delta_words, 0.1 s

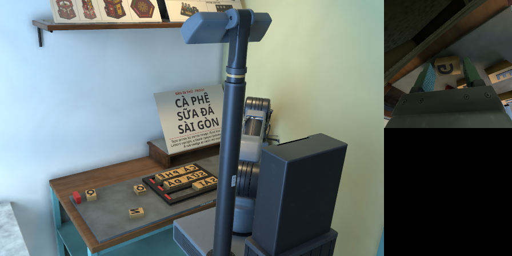R 357 744 1577, 7 100 1, 19 0 -98, 60. Base. Camera 790, 1 35 94, 100 -4 0

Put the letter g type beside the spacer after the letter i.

R down 7 tipaway 0 B500500500
